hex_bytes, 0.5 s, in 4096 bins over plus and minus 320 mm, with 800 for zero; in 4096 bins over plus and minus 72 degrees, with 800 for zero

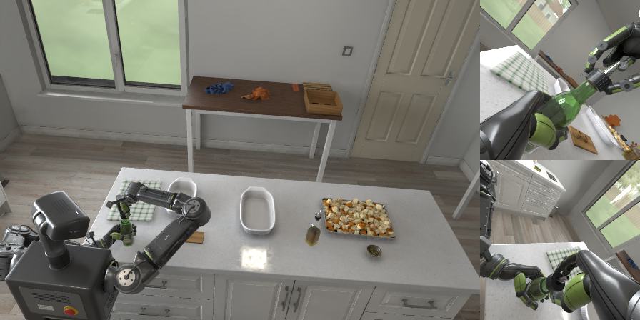R -446 1172 1153, -1 100 1, -65 -1 76, 28, tips 14 25 124, 24 70 126, 5 67 125, -10 41 58, -21 40 53. L -421 1291 1151, 98 8 17, 17 2 -99, 17, tips 16 -33 122, 22 -70 124, 5 -60 124, -12 -66 121, -27 -81 108. Base. Camera 1367, 4 59 81, 100 -6 0

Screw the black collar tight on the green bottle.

8047F08028027FDD8EDE380082D7E78007E67F98007EC7F37FD80F7F47FE8077F5800800801800800800FAD800800800800800800800800800800800800800800800800800800
